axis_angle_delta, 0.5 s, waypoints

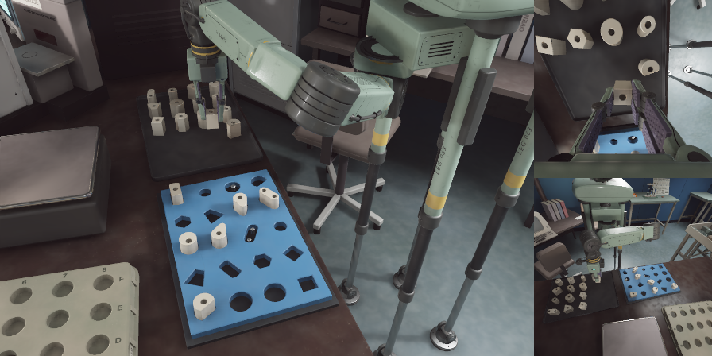R 596 -120 101, 0 -1 -100, -99 17 -1, 26. Base. Camera 753 801 659, -23 -73 -64, -95 31 0

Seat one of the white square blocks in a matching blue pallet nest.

position: -2.6 18.7 0.2; rotation: 0.00 0.02 1.00 18.6; gripper: 1.7
base: 0.0 0.0 0.0
